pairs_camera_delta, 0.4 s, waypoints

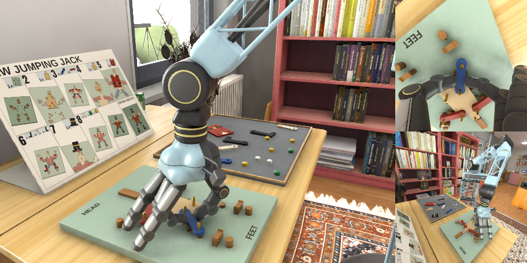R -14 177 629, -1 94 34, -89 15 -44, 16, tips 0 -22 158, 30 116 164, 0 18 160, -30 117 163. Base. Camera 421, -1 -94 -35

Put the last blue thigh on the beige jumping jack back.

position x=+4 y=-35 z=+5 rotation rx=+0.0 ry=-2.7 rz=-1.0 grip=+3 thumb thumb_x=+0 thumb_y=-1 thumb_z=+0 index index_x=+0 index_y=+7 index_z=-6 middle middle_x=+0 middle_y=+1 middle_z=+0 ring ring_x=+0 ring_y=+7 ring_z=-5 | base forward=+0 left=+0 turn_left=+0.0
